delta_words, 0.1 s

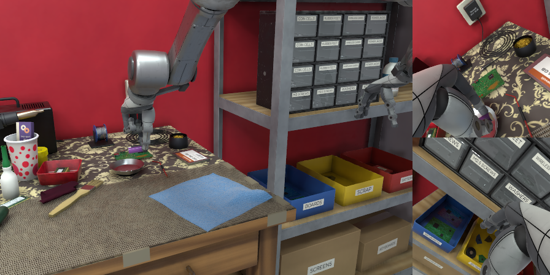R 506 308 1145, 0 100 0, -45 0 89, 104, tips 9 -10 133, 25 112 135, 7 113 135, -11 113 131. L -161 322 950, 0 100 0, 47 0 -88, 3, tips 16 -35 134, 18 -59 135, 7 -49 68, -12 -46 61. Camera 1148, 0 30 95, 100 0 0

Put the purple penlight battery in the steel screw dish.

R right 0 tipaway 0 L left 30 ccw 3 close 3t501488497i501511496m500500500r500500500
